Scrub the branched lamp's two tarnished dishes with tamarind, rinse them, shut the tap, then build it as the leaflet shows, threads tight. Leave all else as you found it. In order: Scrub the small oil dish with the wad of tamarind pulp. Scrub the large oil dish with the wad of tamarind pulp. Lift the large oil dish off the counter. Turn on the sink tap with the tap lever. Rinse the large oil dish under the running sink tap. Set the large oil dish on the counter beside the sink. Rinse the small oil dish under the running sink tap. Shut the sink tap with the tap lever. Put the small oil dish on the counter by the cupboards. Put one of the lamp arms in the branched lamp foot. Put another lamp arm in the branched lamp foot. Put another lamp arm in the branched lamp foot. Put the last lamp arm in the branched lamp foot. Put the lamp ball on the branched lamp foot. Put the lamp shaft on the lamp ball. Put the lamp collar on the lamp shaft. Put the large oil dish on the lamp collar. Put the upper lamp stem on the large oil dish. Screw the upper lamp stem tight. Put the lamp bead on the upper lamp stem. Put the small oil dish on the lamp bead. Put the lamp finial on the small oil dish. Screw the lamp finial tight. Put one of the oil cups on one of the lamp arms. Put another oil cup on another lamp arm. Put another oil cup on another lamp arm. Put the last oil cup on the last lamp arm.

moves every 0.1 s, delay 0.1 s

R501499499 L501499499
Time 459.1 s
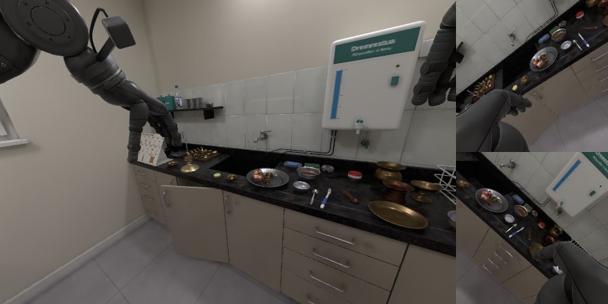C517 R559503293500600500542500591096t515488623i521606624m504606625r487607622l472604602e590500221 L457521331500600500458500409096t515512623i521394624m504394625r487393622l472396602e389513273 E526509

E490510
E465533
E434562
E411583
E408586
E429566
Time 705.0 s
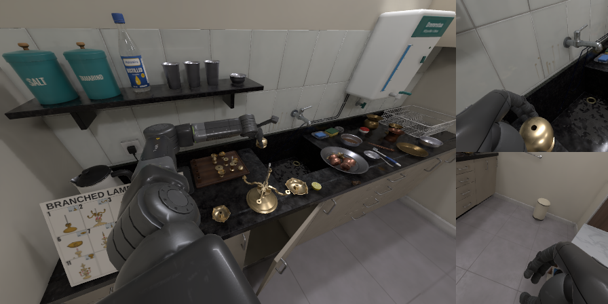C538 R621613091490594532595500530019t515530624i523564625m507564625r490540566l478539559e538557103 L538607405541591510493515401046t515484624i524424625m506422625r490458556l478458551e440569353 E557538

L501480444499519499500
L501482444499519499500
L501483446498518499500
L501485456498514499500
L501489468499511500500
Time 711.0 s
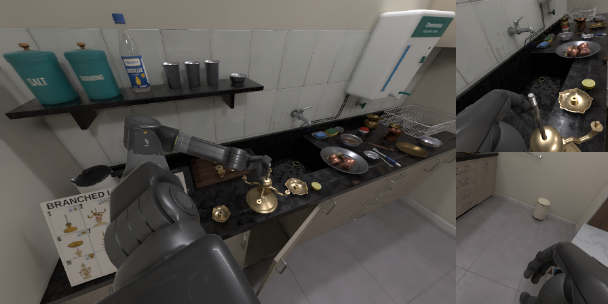C538 R621614091490594532595500530019t515530624i523564625m507564625r490540566l478539559e538557103 L534625372539592493461510408047t515485625i524422626m506423625r490460566l478461560e430560349 E557538

L467491547500495508500t500494499i500502499m500502499l501500499
L465497549500494509500t500499500i500503500m500503500l501500500
L465501548500494509500t500496500i500505500
L464506548501494509500t500499500i500500501m500500501
L464510547501495509500t500491499i500503500m500503499r500500499l500500499
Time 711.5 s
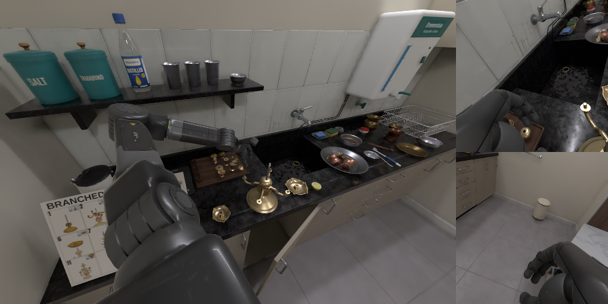C538 R621613091490594532595500530019t515530624i523564625m507564625r490540566l478539559e538557103 L516624394526596497469505405038t515480624i524427626m506427626r490460566l479461559e427552347 E557538

L466516546501495510500t500499500i500501500m500501500r500500501l500501500
L468520545501494510500t500497500i500504499m500503499r500501500l500501500
L472527544501494510500t500502501i500500499m500500501r500500501l500500501
L475532543501494509500i500499500
L480537540501495509500t500501500m500499500
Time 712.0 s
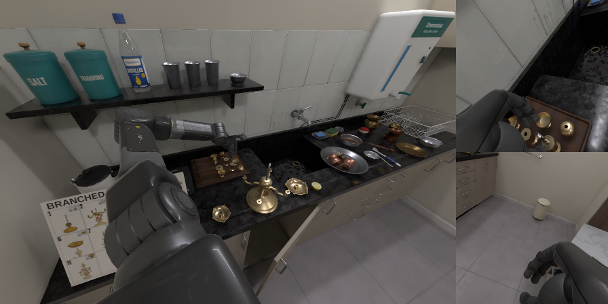C538 R621613091490594532595500530019t515530624i523564625m507564625r490540566l478539559e539557103 L500635416511599499477502403034t515478625i524429625m506429626r490460566l479461560e430559349 E557538

L482538538501495509500i500500501
L487533531501496508500e520529507
L491524523501497506500
L496512513501498503500
L499505505
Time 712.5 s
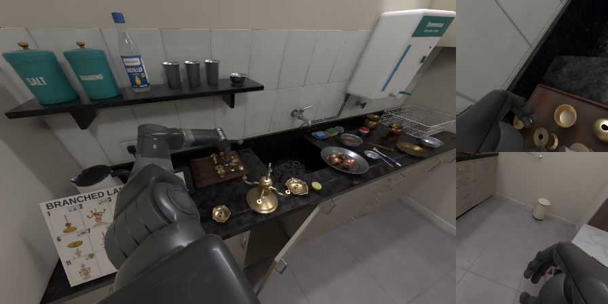C538 R621613091490594532595500530019t515530624i523564625m507564625r490540566l478539559e538556103 L493649429500600500483500401035t515478624i524428626m506428625r490460566l479461560e438571352 E557538

hold
hold
hold
hold
hold
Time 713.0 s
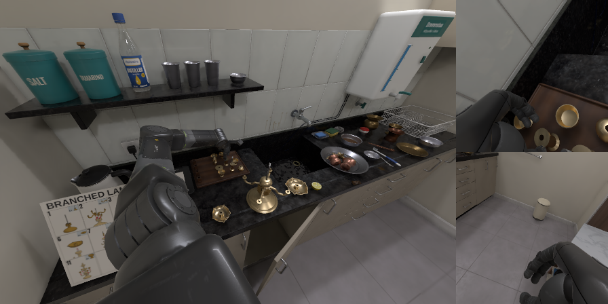C538 R621613091490594532595500530019t515530624i523564625m507564625r490540566l478539559e538556103 L493649429500600500483500401035t515478624i524428626m506428625r490460566l479461560e439572352 E557538

L501499501
hold
L501499501
hold
hold
